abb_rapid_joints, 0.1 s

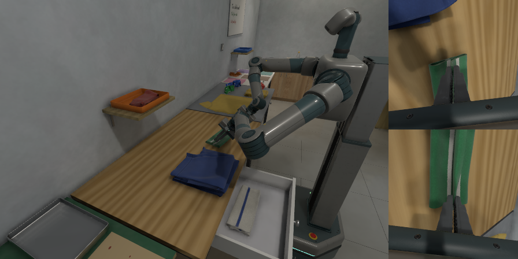R joints 89 13 -129 121 -147 80 49, 562 -59 798, 61 -4 -79, 77 -20 60, 4. L joints 55 48 -83 121 26 -66 -17, 606 177 797, 58 -18 -79, 79 -9 60, 4. Torso joints 707. Base. Camera 252 1247 1479, 38 -79 -48, -90 -43 -1
T_ROB_R: MoveAbsJ [89.0,13.5,-128.9,121.2,-146.9,80.2,49.4], vmax, fine, tool0;
T_ROB_R: g_MoveTo 4.2;
T_ROB_L: MoveAbsJ [54.9,47.6,-83.0,121.1,26.3,-66.4,-17.1], vmax, fine, tool0;
T_ROB_L: g_MoveTo 4.3;
Set_torso [707.4];
Set_base [0.0,0.0,0.0];

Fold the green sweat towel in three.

T_ROB_R: MoveAbsJ [86.9,12.4,-129.9,121.6,-150.1,83.5,51.8], vmax, fine, tool0;
T_ROB_R: g_MoveTo 1.3;
T_ROB_L: MoveAbsJ [52.3,48.0,-83.2,122.0,21.0,-65.9,-15.1], vmax, fine, tool0;
T_ROB_L: g_MoveTo 3.4;
Set_base [0.1,0.0,0.0];
